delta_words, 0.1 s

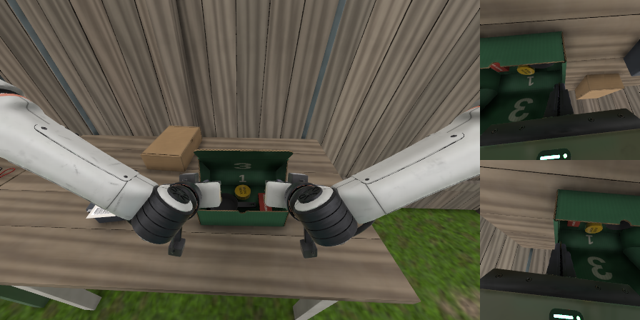R 123 355 329, 3 62 79, -100 -4 8, 2. L -107 359 331, 0 62 78, -100 4 -4, 2. Base. Camera 473, 0 62 78, 100 0 0

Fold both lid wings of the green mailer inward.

R right 0 open 20 L up 1 tipaway 0 close 2 B500500500
